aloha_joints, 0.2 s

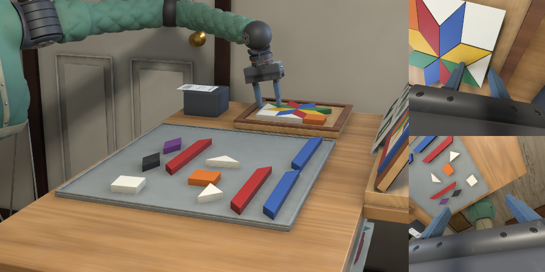R joints 120 30 -91 87 -65 104 -120, 774 -78 448, 0 0 -100, 0 -100 0, 110. L joints 113 89 -116 110 81 -77 -49, 645 654 46, 20 7 -98, -92 -32 -21, 47. Torso joints 530. Camera 1659 -901 508, -60 74 -29, 77 63 0
[1.970, 1.551, -2.022, 1.924, 1.413, -1.350, -0.847, 0.43, 2.088, 0.522, -1.590, 1.514, -1.132, 1.824, -2.097, 1.00, 0.530]

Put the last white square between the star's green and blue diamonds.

[1.976, 1.547, -2.003, 1.935, 1.421, -1.375, -0.836, 0.43, 2.088, 0.522, -1.590, 1.514, -1.132, 1.824, -2.097, 1.00, 0.530]
